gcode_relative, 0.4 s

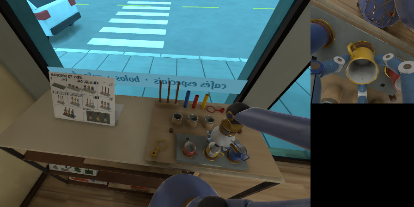R 335 -81 111, 0 -1 -100, 6 100 -1, 49, tips 0 -32 146, 27 16 146, -29 17 146. Base. Camera 20 161 699, 69 9 -72, 12 -99 0

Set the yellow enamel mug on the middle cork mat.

G91 G1 X-0.2 Y-0.3 Z-8.7 A-0.5 B-0.1 C0.0 S34.2
